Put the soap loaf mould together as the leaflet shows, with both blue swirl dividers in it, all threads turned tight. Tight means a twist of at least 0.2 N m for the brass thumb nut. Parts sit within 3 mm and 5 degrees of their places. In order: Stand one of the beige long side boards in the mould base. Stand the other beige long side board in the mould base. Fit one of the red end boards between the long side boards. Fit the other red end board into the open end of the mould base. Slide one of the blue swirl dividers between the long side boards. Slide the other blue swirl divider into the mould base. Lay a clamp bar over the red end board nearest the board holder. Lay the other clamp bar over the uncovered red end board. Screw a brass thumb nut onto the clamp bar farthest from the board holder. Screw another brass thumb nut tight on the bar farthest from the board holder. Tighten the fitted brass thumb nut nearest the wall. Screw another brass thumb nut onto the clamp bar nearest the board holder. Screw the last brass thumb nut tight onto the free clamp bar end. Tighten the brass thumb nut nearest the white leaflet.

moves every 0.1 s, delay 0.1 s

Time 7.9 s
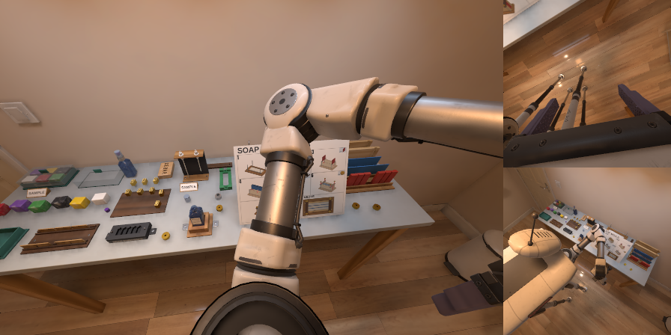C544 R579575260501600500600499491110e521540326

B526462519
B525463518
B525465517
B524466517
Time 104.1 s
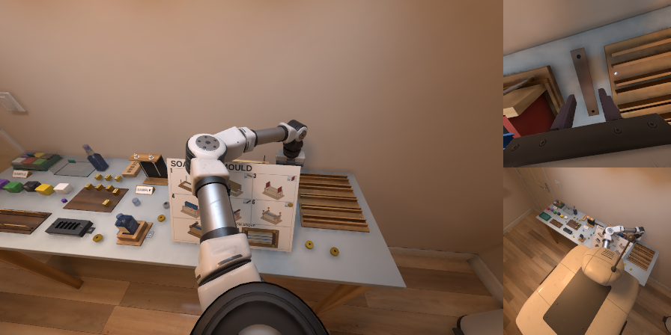C544 R541644389500600500599500489042e474569331

Re507477498
Re512468497
Re516466497
R500499501e518467496
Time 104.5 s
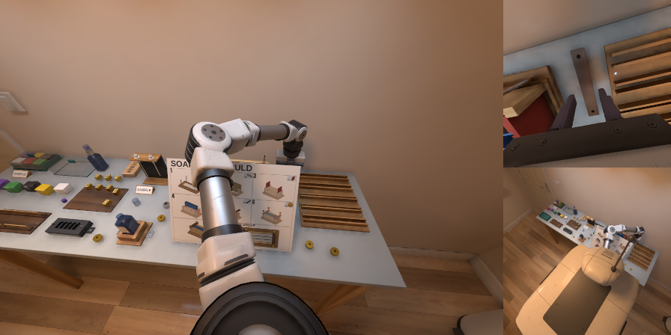C544 R541644389500600500599500489042e477561331

Re520469495
Re521472495
R500499500e521474494
R500499500501500500500e517481495
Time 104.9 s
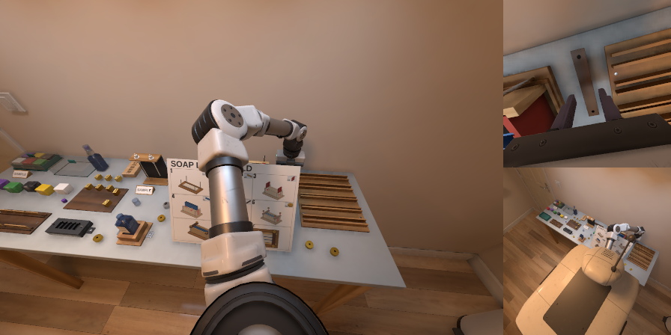C544 R541645389500600499599500490042e485549329

Re509490497
R500500500
hold
hold
R500508500e496508503
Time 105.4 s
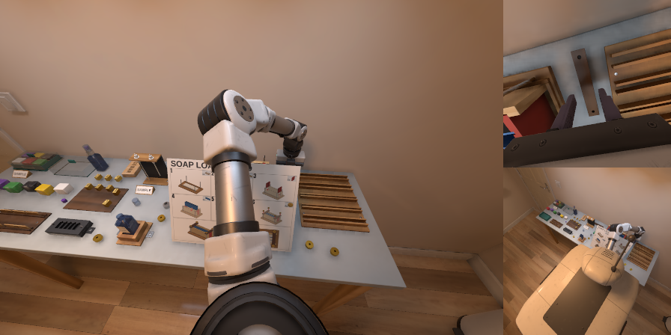C544 R541644389500600500599500490042e490543328

R499517500e492516505
R499522499e490521507
R500522499e490522506
R500520499e491522506
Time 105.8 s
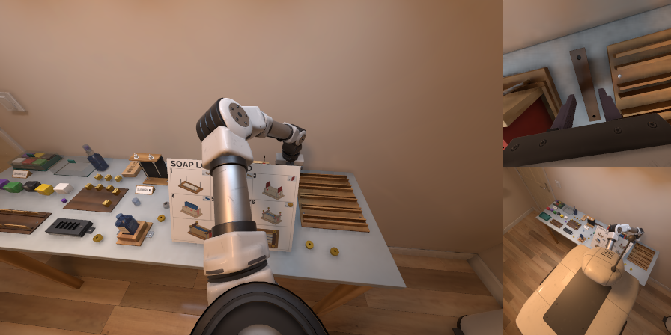C544 R541650389500600500599500490042e487549329

R500517500e492520504
R500510501
hold
hold
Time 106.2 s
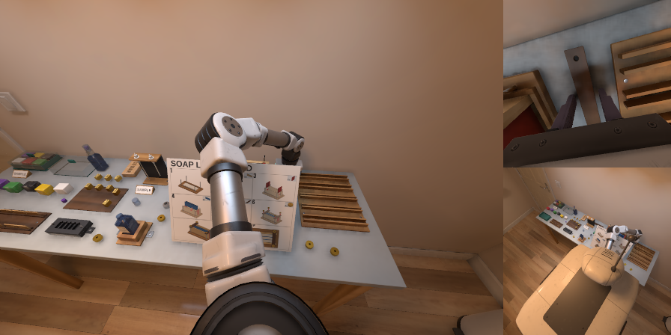C544 R541656389500600500599500490042e484557331

R500499499500500500460
R500500500500500500460
R500500500500499500460
R500500500500500500462
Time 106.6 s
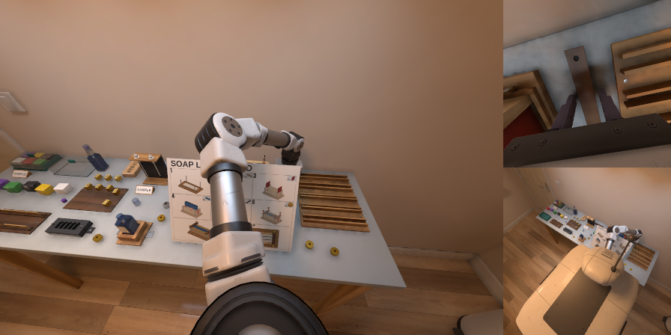C544 R541656389500600500599500490042e484556331

hold
hold
hold
hold
R500488500e493498498
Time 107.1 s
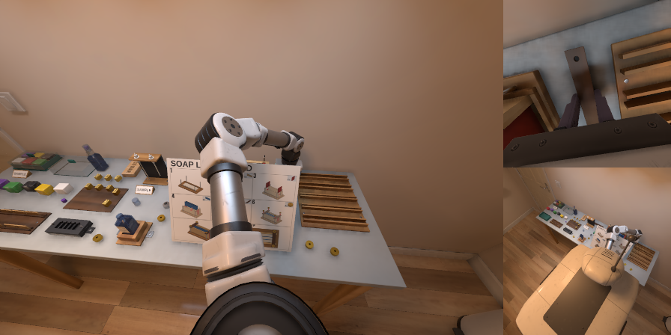C544 R541656389500600500599500490027e484556331

R499475500e487497496
R494462500e480495493
R489454499e478490490
R483447500500499499500e474488488
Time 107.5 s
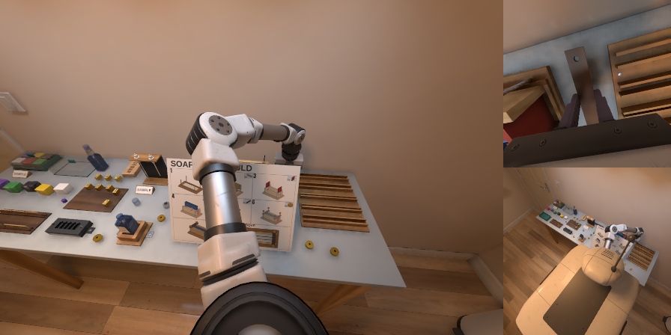C544 R539645389500600501599500490027e480555330

R478446499e471493487
R472452499e470499488
R468461499e472499487
R463473499e474497486
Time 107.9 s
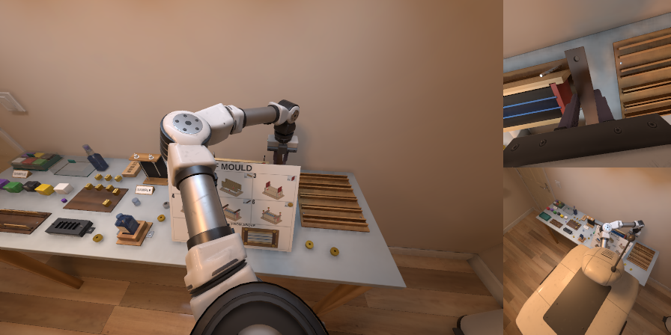C544 R529624388501600501600499490027e468552324

R460483498e475497485
R462485499e475503487
R467484499e479505489
R477493499e485505492
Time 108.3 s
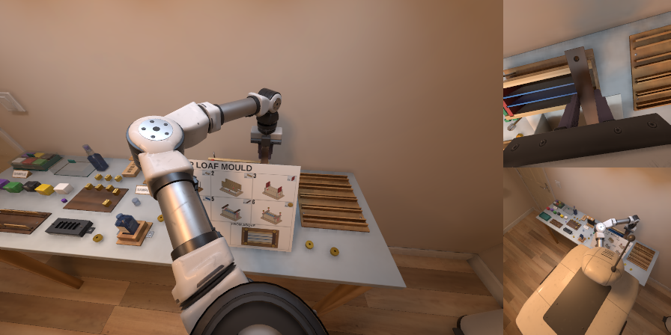C544 R514615388501600501600499490027e457552318

R485506500
R493517500
R497522500
R500516500
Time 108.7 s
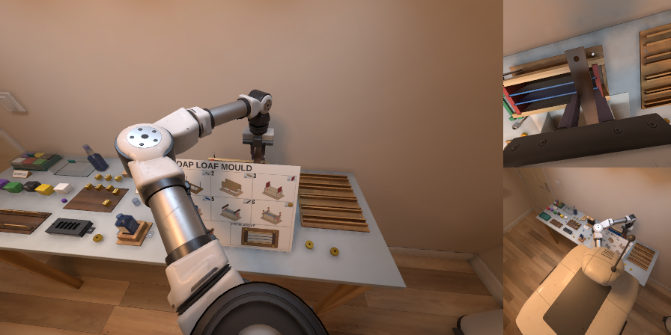C544 R508618387500600501600500490027e452554316

hold
hold
hold
R510502499
R520505498
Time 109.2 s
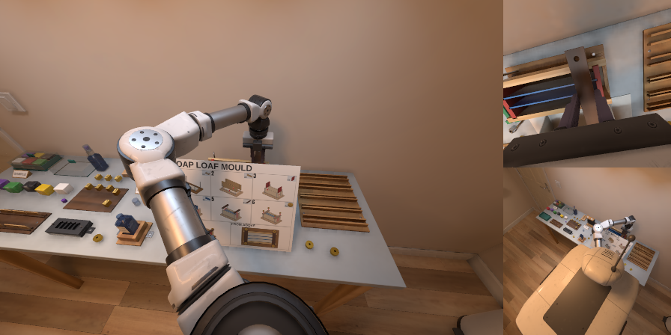C544 R508621388500600501600500490027e452556316

R519508498
R510509499
R504510500
R501509500
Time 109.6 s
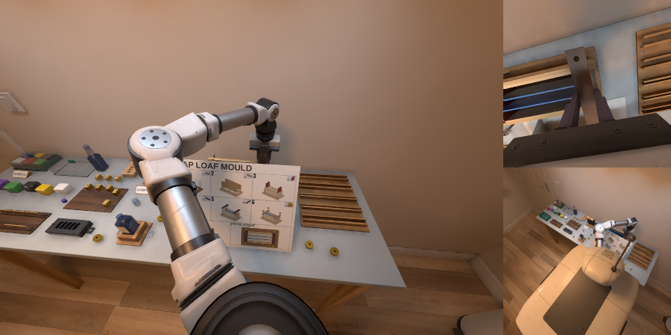C544 R514624387500600501600500490027e454557319

R500506500
hold
hold
hold
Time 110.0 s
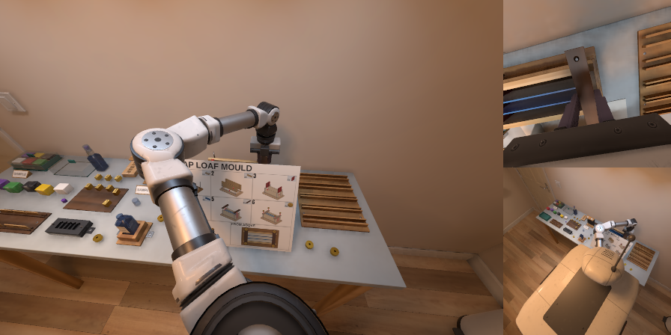C544 R515627387500600501600500490027e455559319

R500500500
R500502499
R500505499
R500508499
R500510500
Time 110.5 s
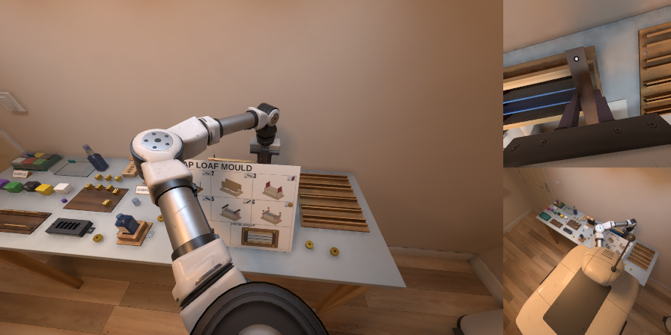C544 R515628387500600501600500490027e454559319

R500512500
R500509500
hold
hold
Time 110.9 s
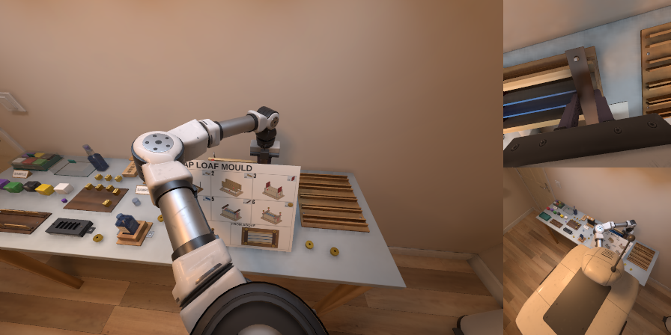C544 R515630387501600502600500490027e454560319

hold
R500504500498500500513
hold
hold
R500503499
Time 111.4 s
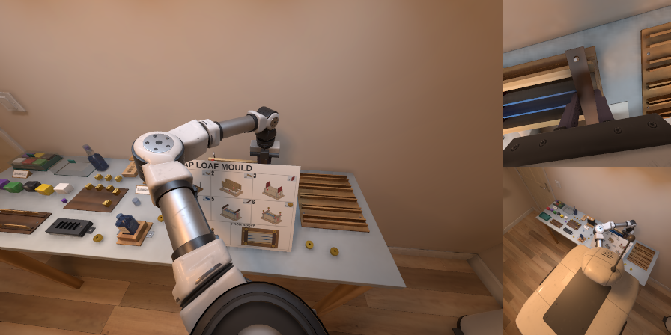C544 R515631387501600502600499490027e454561320

hold
hold
hold
hold
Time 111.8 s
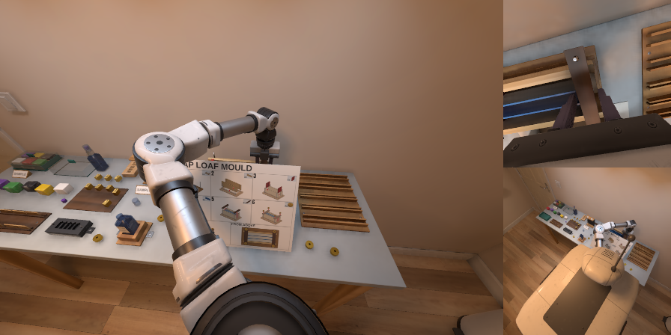C544 R515631387501600500600499490040e454561320

R500489500500498500500
R500478500500493500500
R499475500501481500500
R499480500500471500500
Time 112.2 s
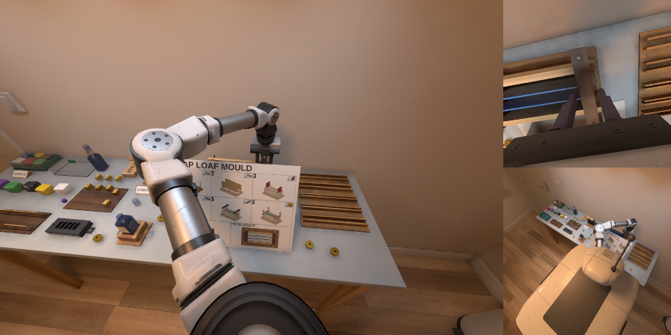C544 R515627387501600500600499495040e454559319

R498486500500471500500
R498490499500477500500
R497495498500482501500
R496498497499484500500
